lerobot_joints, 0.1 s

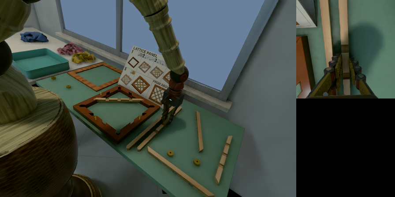R joints 38 37 30 79 0 33 -32, 528 -385 24, 1 0 -100, -11 -99 0, 18. Torso joints 246. Base. Camera -67 -546 567, 73 37 -57, 52 -85 12
{"j1.pos": 37.9, "j2.pos": 37.1, "j3.pos": 30.2, "j4.pos": 78.7, "j5.pos": 0.4, "j6.pos": 33.3, "j7.pos": -32.1, "grip.pos": 13, "t1.pos": 246.3, "forward.pos": 0.0, "left.pos": 0.0, "turn_left.pos": 0.0}

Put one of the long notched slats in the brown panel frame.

{"j1.pos": 37.9, "j2.pos": 36.5, "j3.pos": 30.1, "j4.pos": 79.0, "j5.pos": 0.3, "j6.pos": 33.8, "j7.pos": -32.1, "grip.pos": 7, "t1.pos": 246.3, "forward.pos": 0.0, "left.pos": 0.0, "turn_left.pos": 0.0}
